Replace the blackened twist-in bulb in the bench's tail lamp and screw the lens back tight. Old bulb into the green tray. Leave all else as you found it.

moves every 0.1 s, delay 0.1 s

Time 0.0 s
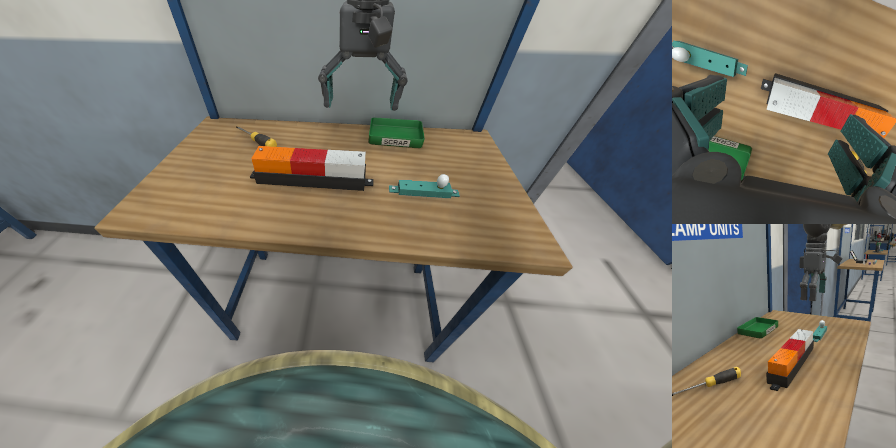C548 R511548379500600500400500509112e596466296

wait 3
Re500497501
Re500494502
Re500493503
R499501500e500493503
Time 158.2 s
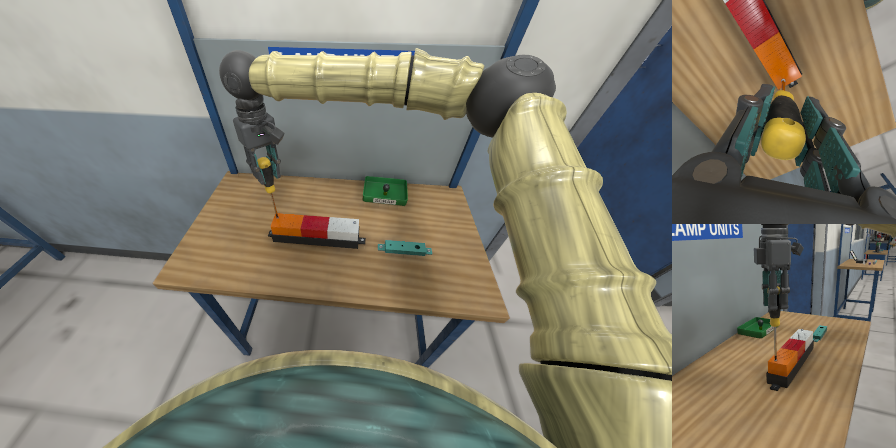C548 R452598394499600500411499455032e568536358

R499504500500550500500e497486496
R499504500500550499500e495487496
R499504500500550499500e495487496
R500504500500551500500e496486496
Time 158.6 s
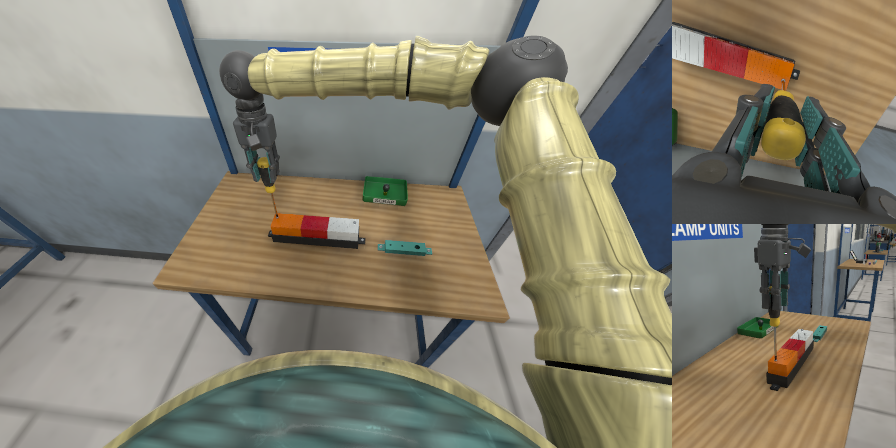C548 R452598394499600500404499528032e567530356

R500504500500551500500e496485495
R500504500500550500500e494484494
R500504501500541500500e495487495
R500504501500522499500e497495498
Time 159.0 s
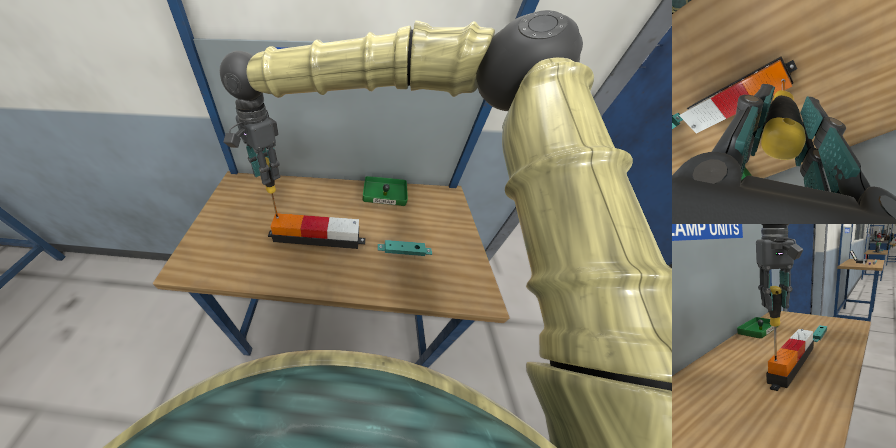C548 R452598394499600500444499583032e565523353

R500500501500500500500
hold
hold
hold
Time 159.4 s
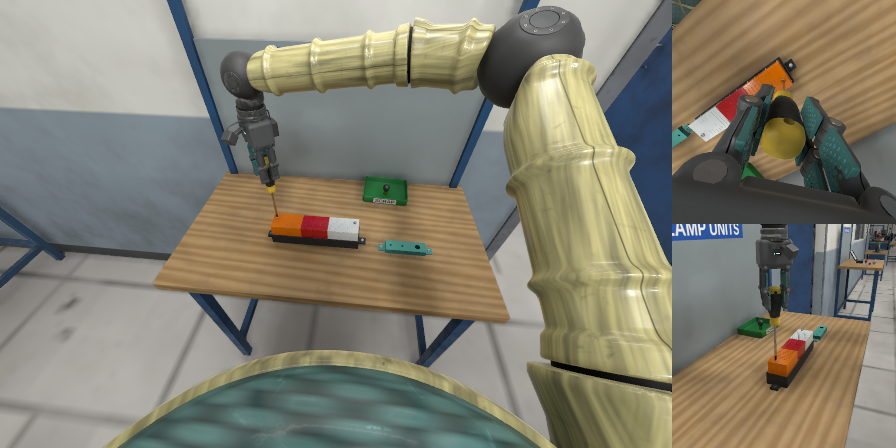C548 R452598394499600500444500583032e565523353

hold
R500499500
R500491500
R501482499500497499500
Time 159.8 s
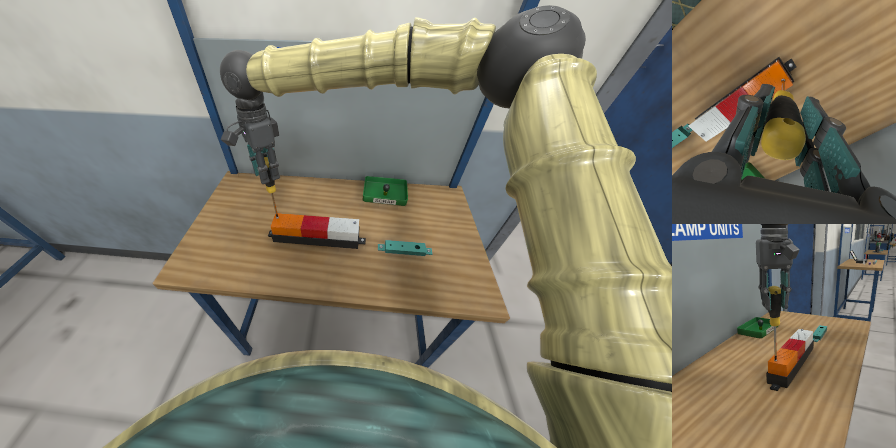C548 R452597394499600500444499583032e565522352

R507482498500483499500e507497498
R514487498500468499500e517506501
R521493499500457500500e522512503
R524499498499451500500e525515503
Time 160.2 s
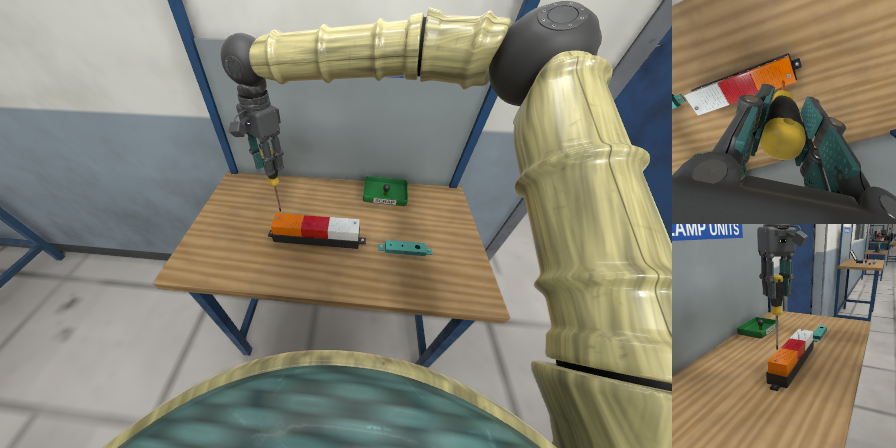C548 R458591393500600501414499551032e571524353

R523501497500449499500e526517502
R522500497500449499500e524517502
R523500497500449499500e524515501
R524500497499448499500e524515500
